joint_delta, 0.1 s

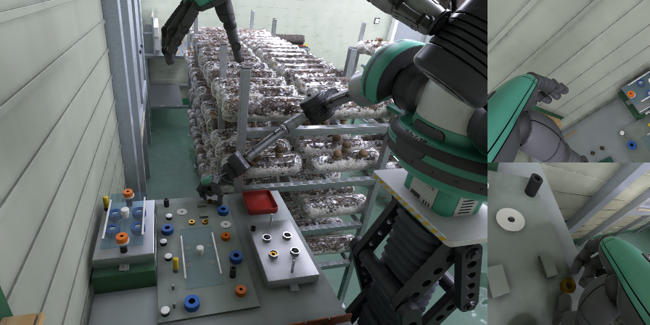R joints 25 55 -54 80 18 -55 90, 465 -441 7, 1 1 -100, 68 -74 0, 17, tips 17 25 107, 17 69 108, 6 44 74, -10 41 66, -21 39 60. L joints 119 5 -82 61 -101 93 -125, 533 -51 604, 0 0 -100, -100 0 0, 96, tips 15 12 123, 21 -106 124, 4 -106 125, -13 -107 122, -28 -104 102. Torso joints 447. Base. Camera 604 525 720, -22 -85 -48, -97 22 6

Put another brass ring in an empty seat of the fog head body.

R500496500494498503500500t500500500i500500500m500500500r500500499l501500499 B500500500
